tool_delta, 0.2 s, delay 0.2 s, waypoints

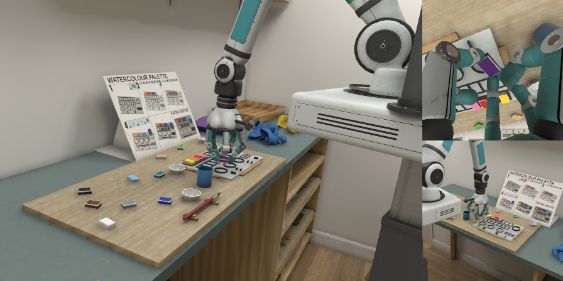R 59 329 1018, 0 100 -1, -97 0 23, 24, tips 0 -31 146, 26 -8 108, 8 12 147, -8 12 146, -26 -8 109. Base. Camera 406, 2 27 96, 100 -9 0

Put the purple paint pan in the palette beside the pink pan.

R402561500500499511485t500508497i500500500m498495498r502494497l500500500 B500500500
